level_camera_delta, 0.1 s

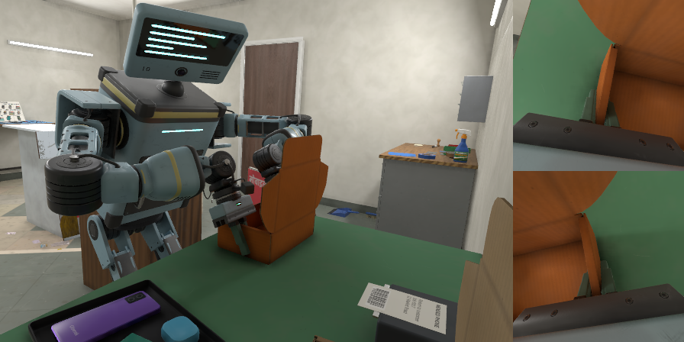R -8 337 729, 39 88 -27, -57 0 -82, 10. L 124 336 917, 40 87 -28, -57 0 -82, 9. Base. Camera 358, 1 20 98, 100 -4 0

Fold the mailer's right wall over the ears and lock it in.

R501508500499499498498 L500504499499500499499 B500500500
